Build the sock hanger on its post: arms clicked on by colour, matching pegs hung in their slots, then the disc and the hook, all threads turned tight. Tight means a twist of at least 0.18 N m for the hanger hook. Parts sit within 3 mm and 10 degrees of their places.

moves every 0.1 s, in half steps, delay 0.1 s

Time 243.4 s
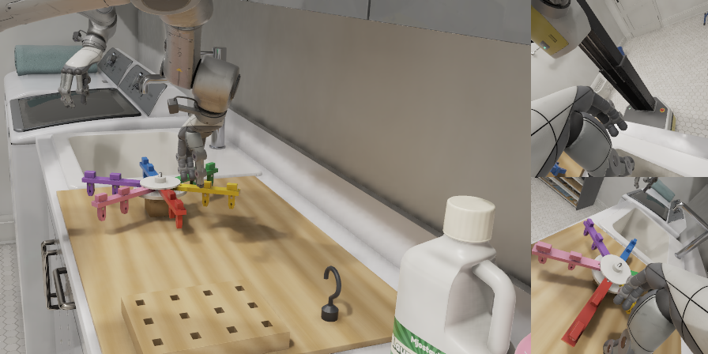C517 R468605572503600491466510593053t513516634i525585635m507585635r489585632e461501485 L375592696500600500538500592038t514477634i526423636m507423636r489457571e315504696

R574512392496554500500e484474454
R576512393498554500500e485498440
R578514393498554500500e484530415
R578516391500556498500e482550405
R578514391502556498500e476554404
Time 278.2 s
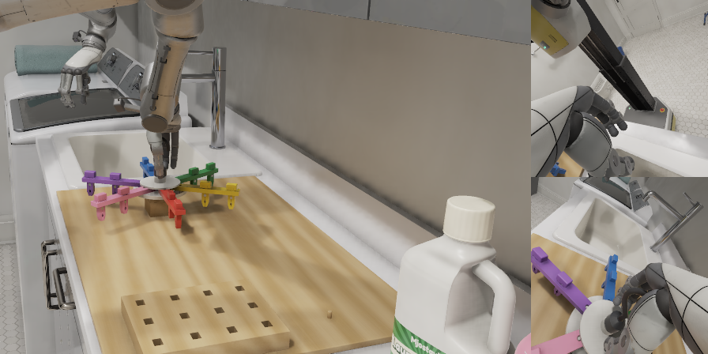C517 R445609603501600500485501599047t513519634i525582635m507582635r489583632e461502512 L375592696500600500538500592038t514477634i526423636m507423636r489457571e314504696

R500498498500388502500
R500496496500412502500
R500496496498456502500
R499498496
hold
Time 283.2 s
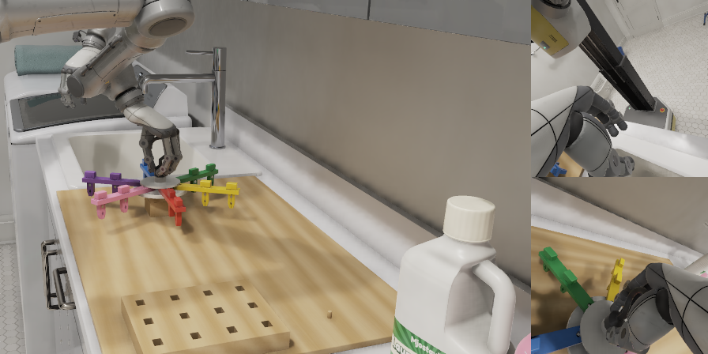C517 R445609603500600500594500465020t515532634i525567636m507567635r489562631e453516542 L375592696500600500538500592038t514477634i526423636m507423636r489457571e314504695

R498498498500508500500m501501500r500501500
Rt500499500i500501500m500501500
R498498498502498500500m500501500r500502500
R499498496502492500500t500499500i500501500m500501500r500502500
R500498496500466500500t499495500i500505500m500505500r500505500
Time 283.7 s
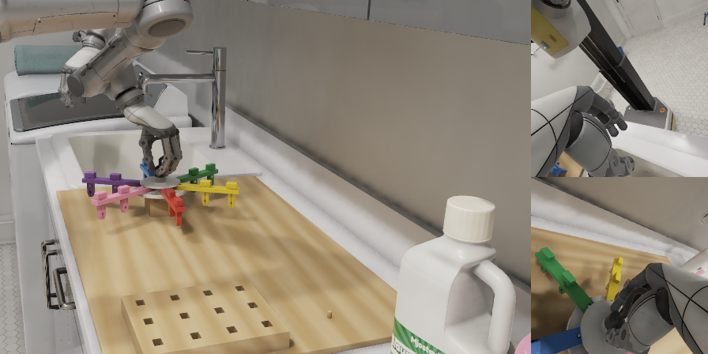C517 R445609604500600500593500462024t515529634i525569635m507569635r489563631e453517542 L375592696500600500538500592038t514477634i526423636m507423636r489457571e314504695

R500498498500426500500t499493500i500510500m500510500r500511500e517480462
R499498496500398500500t499491500i500511500m500512500r500515500
R497498494500390500500r500512500e530478421
R497498494502388500500m500503500r500508500e529482413
R499498496502388502500r500504500
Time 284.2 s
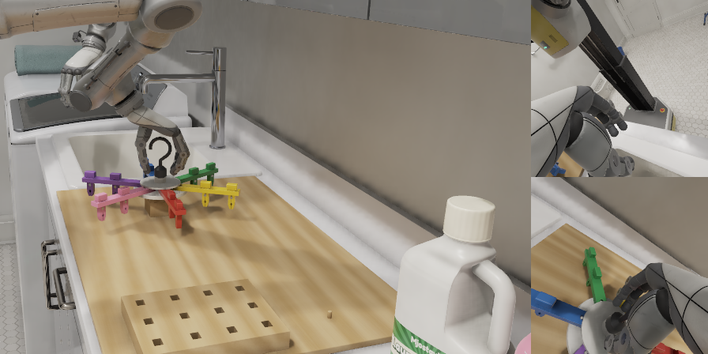C517 R445609604500600499596500528045t514520634i525581635m507582636r489579631e458512530 L375592696500600500538500592038t514477634i526423636m507423636r489457571e314504696

R499498496502388502500e521486410
R500498496502388502500
R499498496502386500500e504476452
R500496496502388500500
R500498496500388502500
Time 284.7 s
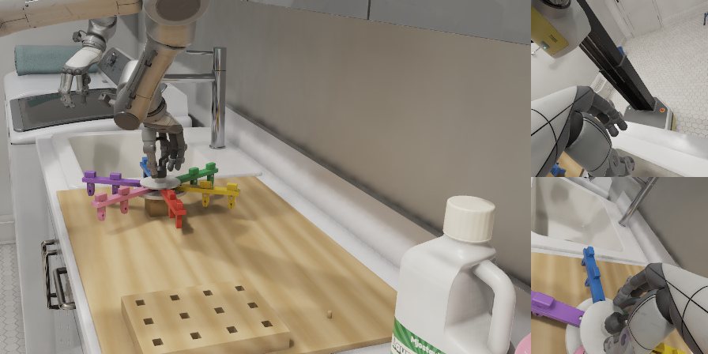C517 R445609604501600499525500597047t513519634i525582635m507582636r489583631e462506511 L375592696500600500538500592038t514477634i526423636m507423636r489457571e314504696

R500496498500388502500
R500496498500388502500
R500496496500388502500
R501496494500414502500e488524561
R500498496498456502500
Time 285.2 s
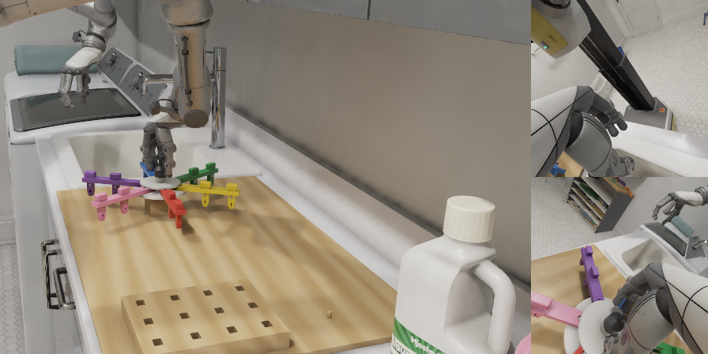C517 R445609603501600501430500572047t513519634i525582635m507582636r489583631e457500523 L375592696500600500538500592038t514477634i526423636m507423636r489457571e314504696

hold
hold
R499496496
hold
Rt501503500i500499500m499498500r500498500
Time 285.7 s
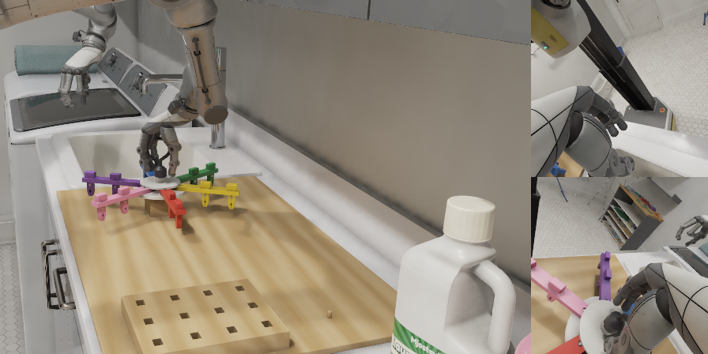C517 R445609603500600500418500557047t513519634i525582635m507582636r489583631e457502527 L375592696500600500538500592038t514477634i526423636m507423636r489457571e314504695

R500500498t501506500i500495500m499495500r500495500
R500500496502500500500t501506500m500495500r500495500
Rt501505500i500495500m500495500r500495500
Rt501505500i500495500m500495500r500495500
Rt501504500i500495500m500495500r500495500
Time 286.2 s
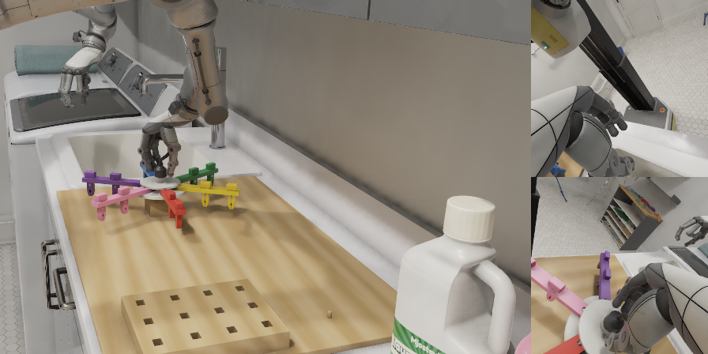C517 R445609603500600500418500557035t514525634i525577635m506577636r489577631e457502527 L375592696500600500538500592038t514477634i526423636m507423636r489457571e314504695

Rt501504500i500495500m500495500r500495500
Rt501505500i500495500m500495500r500495500
Ri500495500m500495500r500495500
Rt500499500i500495500m500494500r500495500
Ri499500500m500494500r500495500
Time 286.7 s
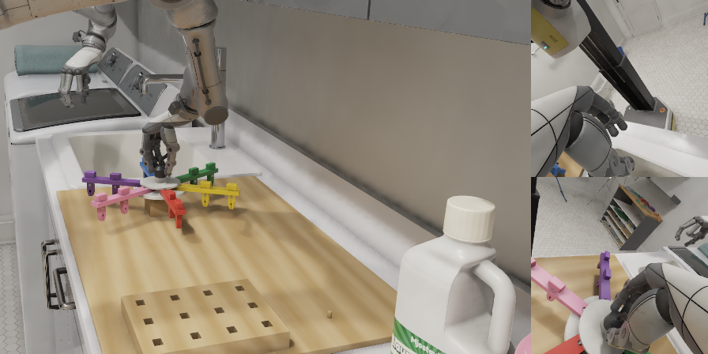C517 R445609603500600500418500557022t515530635i525569635m506569636r489569631e457502527 L375592696500600500538500592038t514477634i526423636m507423636r489457571e314504695

Rt501505499i499498499m500499499r500495500
R500500496500506500500t502513497i499495498m500499498
R500500496500540500500t502516496i499493498m500498498
R499498496500576500500t501514496
R497498496500594500500t501513497i499492498m500496499
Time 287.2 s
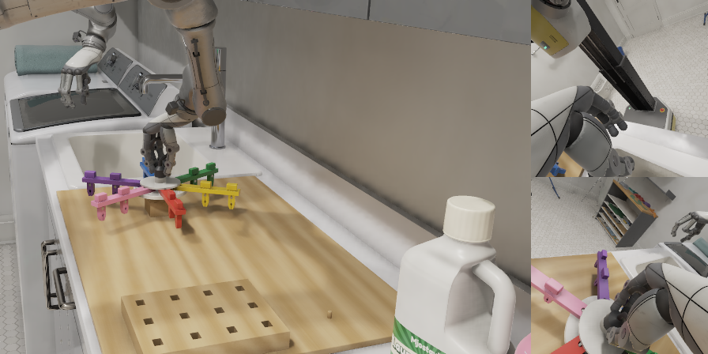C517 R445609603500600500425500566020t515532634i525568635m506567635r489562631e458502524 L375592697500600500538500592038t514477634i526423636m507423636r489457571e314504695

R496498498502600500500t501515496i499491497
R496498498502600500500t501517495i499490497m500495498
R496498498500598498500t501518495
R498498498500598498500t501517495e509532493
R496498500500598500500t501517495
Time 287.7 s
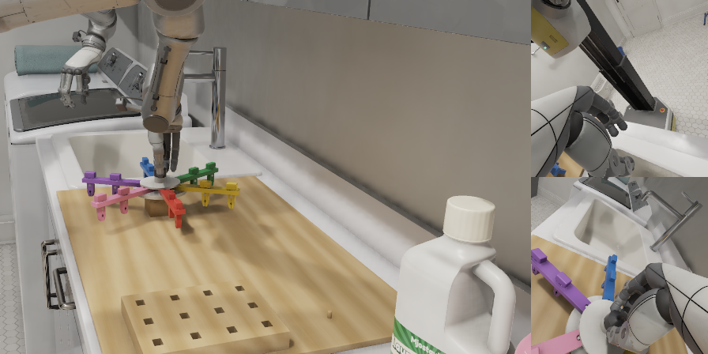C517 R445609603500600500504500600019t516532634i525568635m507567635r489562631e461504510 L375592696500600500538500592038t514477634i526423636m507423636r489457571e314504695

R496498500502598500500t501517495e497524544
R496498500500598498500t501517495
R498498500500598498500t501517495e482516582
R498498500500598498500t501517495
R498498500498600498500t501517495e475518586
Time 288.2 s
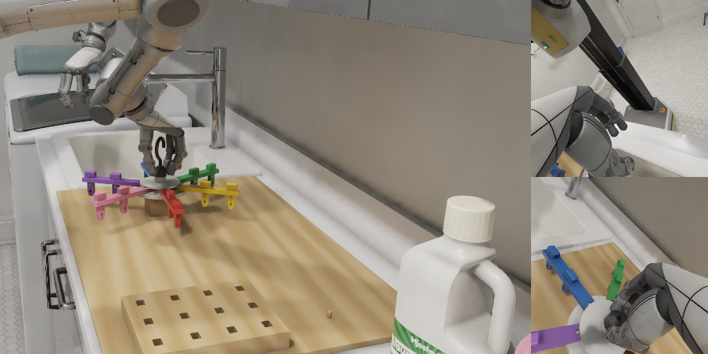C517 R445609603499600500581501558019t516532634i525568635m507567635r489562631e460510521 L375592696500600500538500592038t514477634i526423636m507423636r489457571e314504696

R498498500498598498500t501517495e469518587
R498498502498598498500t501517495
R498498500500592500500t501517495
R498498500500558500500t501517495e481520542
R498498500498522500500t501517495
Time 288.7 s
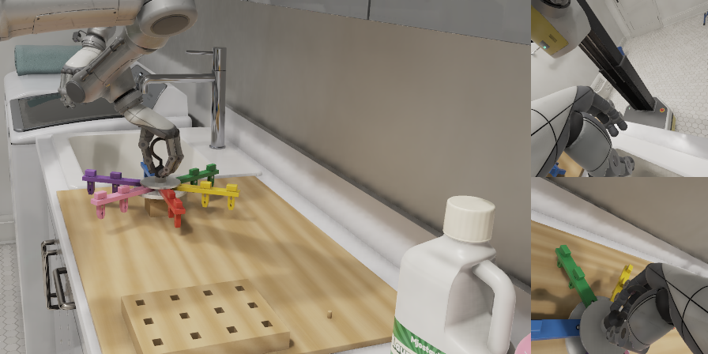C517 R445609603500600501597501474019t516532634i525568635m507567635r489562631e454516539 L375592696500600500538500592038t514477634i526423636m507423636r489457571e315504696

Rt501517495
Rt501517495
Rt500513497i499492498m500497499
R500498500500504498500t500504499i500497499m500499499
R500498500500508498500t500499500i500501500m500501500
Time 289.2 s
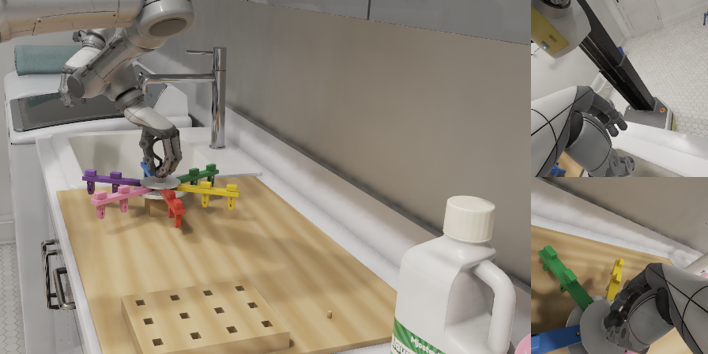C517 R445609603500600500594500465019t516532634i525568635m507567635r489562631e453516541 L375592696500600500538500592038t514477634i526423636m507423636r489457571e314504696

R500498498502506500500r500501500
Ri500501500m500501500r500502500
R498498498500494500500t500499500i500501500m500501500r500502500
R498498498500482500500t500498500i500503500m500503500r500504500
R500498498500446500500t499494500i500506500m500508500r500508500
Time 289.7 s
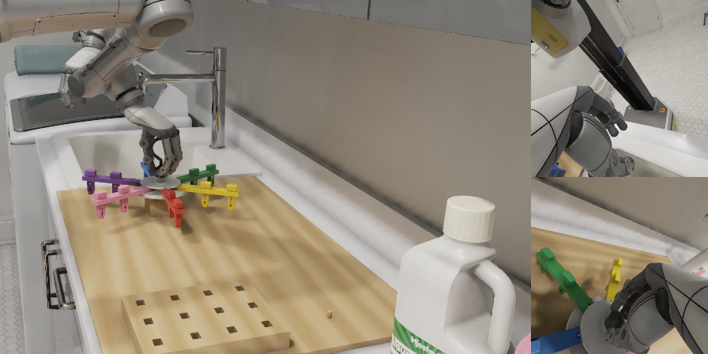C517 R445609603500600500593500463023t515530634i526570635m507569635r489564631e453517541 L375592696500600500538500592038t514477634i526423636m507423636r489457571e315504696

R500500498500410500500t498490499i500509500m500511500r500511500e520476452
R499498496502392500500i499509500m500511500r500512500
R497498494502388500500t499495500m500506500r500511500e528478419
R497498494502388500500
R499498496502388500500i500501500e523486410
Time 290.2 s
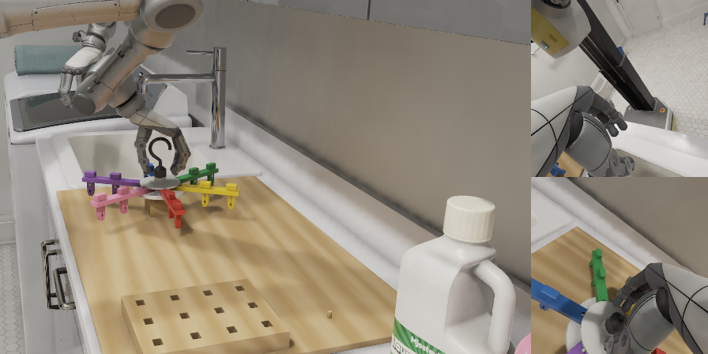C517 R445609604500600500593500537046t514520634i525581635m507582635r489579632e458511528 L375592696500600500538500592038t514477634i526423636m507423636r489457571e315504696

R499498496502388502500
R499498496500386502500
R499498496502386500500e500472468
R500496496502388502500
R500496496500388502500
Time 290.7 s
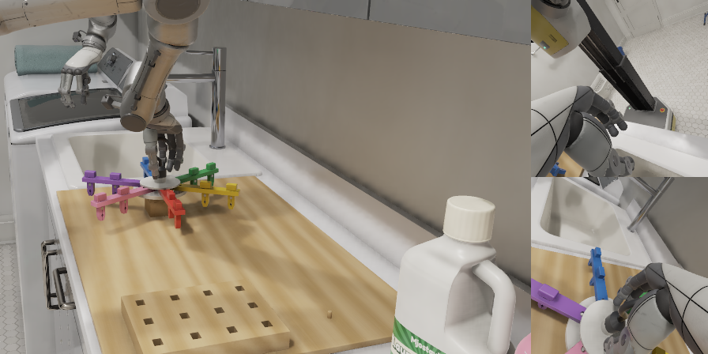C517 R445609603501600500516500599047t513519634i525582635m507582635r489583631e462506511 L375592696500600500538500592038t514477634i526423636m507423636r489457571e314504696

R500496498502388502500
R500498496500388502500
R501498494500396502500
R500496496498434502500
R499498496498474502500
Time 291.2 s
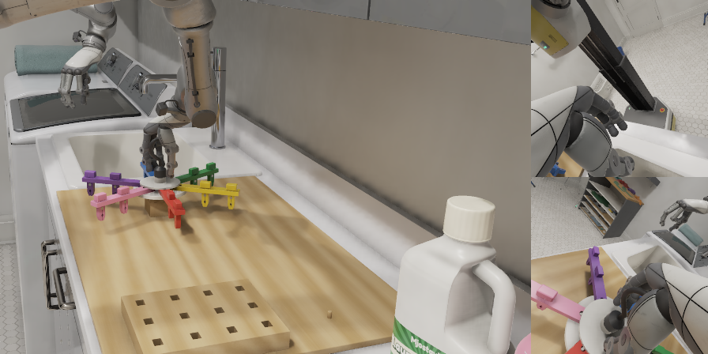C517 R445609603501600501425500566047t513519634i525582635m507582635r489583631e458502524 L375592696500600500538500592038t514477634i526423636m507423636r489457571e314504696

hold
hold
hold
hold
Rt501504500i500496500m500496500r500496500
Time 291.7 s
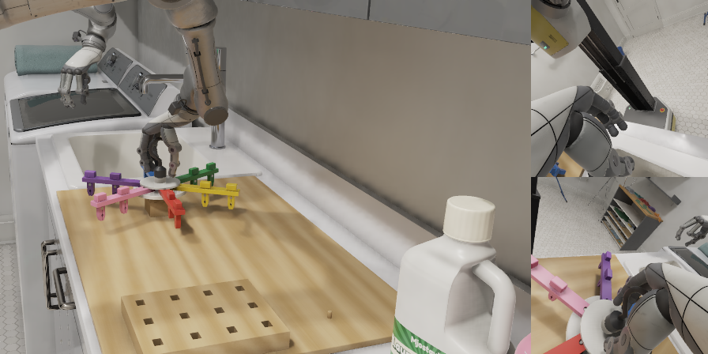C517 R445609603500600500418500557047t513519634i525582635m507582635r489583631e457502527 L375592696500600500538500592038t514477634i526423636m507423636r489457571e314504695

Rt501506500i500495500m500495500r500495500
Ri500495500m500495500r500495500e505512495
Rt501505500i500495500m500495500r500495500
Rt501504500i500495500m500495500r500495500
Rt501504500i500495500m500495500r500495500
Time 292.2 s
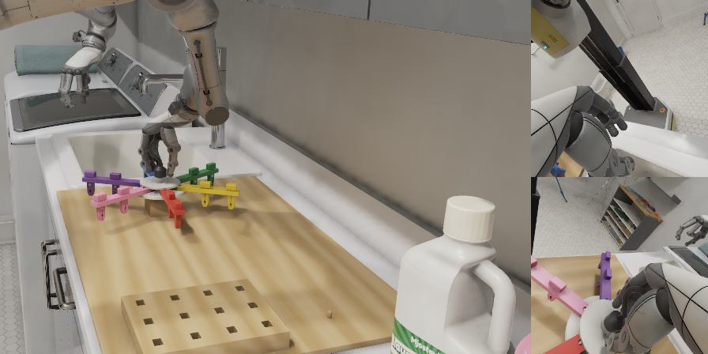C517 R445609603500600500418500557035t514525634i525576636m507576635r489576631e457503526 L375592696500600500538500592038t514477634i526423636m507423636r489457571e314504696

Rt501504500i500495500m500495500r500495500
Rt501504500i500495500m500495500r500495500
Rt501504500i500495500m500495500r500495500
Rt500499500i500494500m500495500r500495500
Rt500503499i500498499m500499499r500494500
